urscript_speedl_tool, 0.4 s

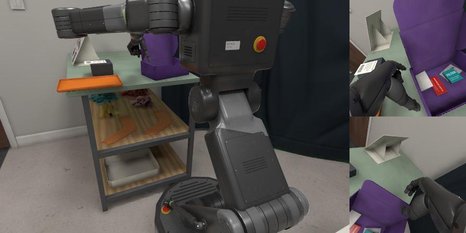R -100 15 1333, -3 100 5, -61 -5 79, 36, tips 15 21 124, 24 72 125, 6 72 125, -10 40 66, -22 39 60. L -163 216 1144, 30 93 22, 61 0 -80, 72, tips 15 12 123, 15 -106 124, 6 -44 75, -10 -40 66, -21 -39 59. Base. Camera 1148, 1 44 90, 100 -2 0

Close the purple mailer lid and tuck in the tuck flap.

speedl(in_tool([-0.001, -0.015, 0.059, -0.09, 0.00, 0.00]), a=5) # right
rq_move(159) # right
set_thumb([0.000, 0.000, 0.000]) # right
set_index([0.000, 0.000, 0.000]) # right
set_middle([0.000, 0.000, 0.000]) # right
set_ring([0.000, 0.000, 0.000]) # right
set_little([0.000, 0.000, 0.000]) # right
speedl(in_tool([0.013, -0.002, 0.057, 0.00, 0.00, 0.00]), a=5) # left
rq_move(65) # left
set_thumb([0.000, 0.000, 0.000]) # left
set_index([0.000, 0.000, 0.000]) # left
set_middle([0.000, 0.000, 0.000]) # left
set_ring([0.000, 0.000, 0.000]) # left
set_little([0.000, 0.000, 0.000]) # left
set_base([0.000, 0.000, 0.000])
